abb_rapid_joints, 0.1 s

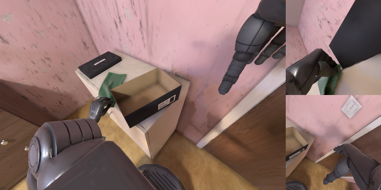R joints 141 10 -79 104 -83 100 -86, 364 52 344, 0 0 -100, 100 0 0, 96, tips 15 -12 123, 21 106 124, 4 106 125, -13 107 122, -28 104 102. L joints -39 -9 53 125 151 -32 -117, 226 477 24, 85 30 -43, -41 -15 -90, 0, tips 15 -36 126, 21 -52 126, 4 -51 125, -12 -51 122, -28 -53 109. Torso joints 186. Camera 128 58 485, 42 50 -76, 68 -72 -11
T_ROB_R: MoveAbsJ [140.5,10.2,-79.1,103.6,-82.9,100.3,-85.6], vmax, fine, tool0;
T_ROB_R: g_MoveTo 96.0;
T_ROB_R: Set_thumb [14.9,-12.0,123.1];
T_ROB_R: Set_index [21.1,105.6,124.2];
T_ROB_R: Set_middle [3.9,106.3,125.3];
T_ROB_R: Set_ring [-12.6,106.7,121.6];
T_ROB_R: Set_little [-28.2,104.3,102.2];
T_ROB_L: MoveAbsJ [-39.5,-9.0,52.8,124.8,151.4,-31.6,-117.0], vmax, fine, tool0;
T_ROB_L: g_MoveTo 0.2;
T_ROB_L: Set_thumb [14.9,-36.4,125.8];
T_ROB_L: Set_index [20.9,-51.9,126.0];
T_ROB_L: Set_middle [3.7,-51.1,125.0];
T_ROB_L: Set_ring [-12.4,-51.4,121.6];
T_ROB_L: Set_little [-28.4,-53.5,109.2];
Set_torso [185.7];

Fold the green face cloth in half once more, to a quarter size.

T_ROB_R: MoveAbsJ [140.6,10.2,-79.0,103.5,-82.8,100.4,-85.7], vmax, fine, tool0;
T_ROB_L: MoveAbsJ [-40.6,-7.1,52.7,123.0,154.4,-35.7,-118.4], vmax, fine, tool0;
T_ROB_L: g_MoveTo 4.7;
T_ROB_L: Set_thumb [15.4,-39.4,124.1];
T_ROB_L: Set_index [21.0,-57.4,125.0];
T_ROB_L: Set_middle [4.2,-57.0,125.1];
T_ROB_L: Set_ring [-12.4,-56.1,121.6];
T_ROB_L: Set_little [-27.9,-57.6,109.2];
